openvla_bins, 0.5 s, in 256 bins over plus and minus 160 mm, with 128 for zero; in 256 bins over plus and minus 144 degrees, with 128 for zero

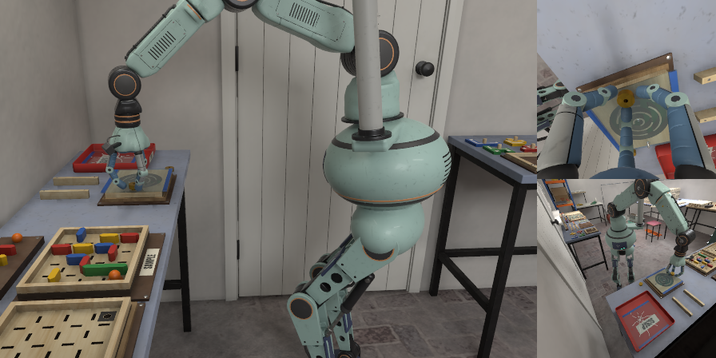R -343 10 1150, -2 94 35, -71 -26 66, 31, tips 0 -23 147, 20 12 146, -20 12 147. Base. Camera 457, 2 -94 -34

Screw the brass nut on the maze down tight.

128 127 127 129 78 109 56 128 128 128 128 128 128 128 128 128 128 128 128
